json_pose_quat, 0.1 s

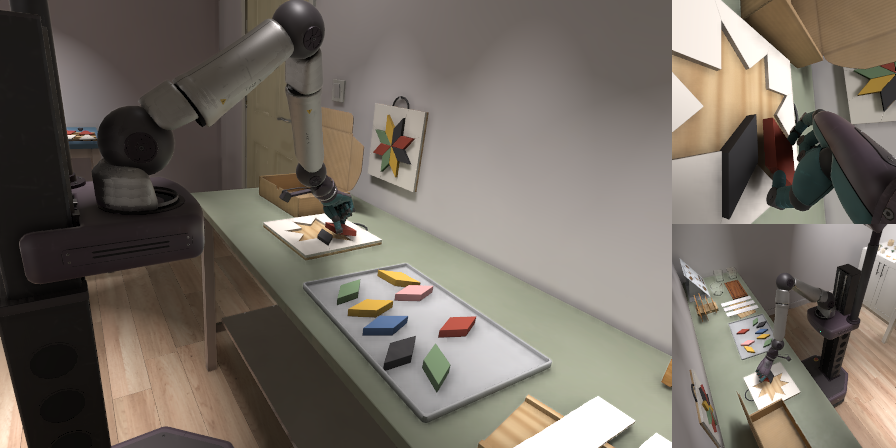R 607 138 38, 35 -31 -88, 66 75 1, 23, tips 17 20 107, 17 72 107, 6 45 62, -10 43 56, -22 42 51. Base. Camera -48 -748 465, 54 76 -35, 83 -55 8
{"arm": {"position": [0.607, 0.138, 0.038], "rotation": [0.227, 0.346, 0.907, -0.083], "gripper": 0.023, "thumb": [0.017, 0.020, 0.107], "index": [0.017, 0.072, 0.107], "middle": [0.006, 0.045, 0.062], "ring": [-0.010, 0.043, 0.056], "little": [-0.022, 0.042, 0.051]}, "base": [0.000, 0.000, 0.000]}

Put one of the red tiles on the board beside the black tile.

{"arm": {"position": [0.604, 0.145, 0.028], "rotation": [0.215, 0.349, 0.908, -0.084], "gripper": 0.008, "thumb": [0.017, 0.032, 0.104], "index": [0.018, 0.061, 0.104], "ring": [-0.010, 0.043, 0.055], "little": [-0.021, 0.041, 0.051]}}
